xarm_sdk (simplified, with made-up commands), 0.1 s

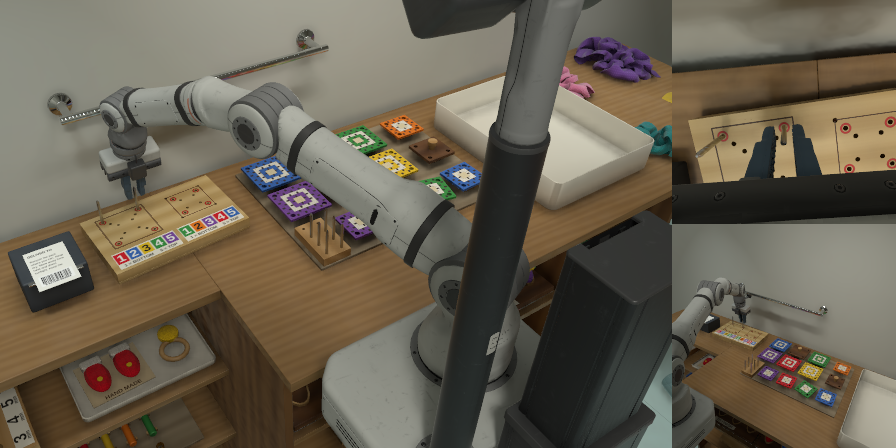R 798 261 80, 20 0 -98, 0 -100 0, 17. Base. Camera -419 578 994, 63 -43 -64, -55 -83 2
arm.set_servo_cartesian([797.9, 261.4, 79.9, 179.9, -11.3, 0.1])
arm.set_gripper_position(129)
base.move(0.0, 0.0, 0.0)

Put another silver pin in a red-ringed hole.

arm.set_servo_cartesian([788.5, 252.1, 111.5, 179.9, -11.0, 0.1])
base.move(-0.1, 0.0, 0.0)
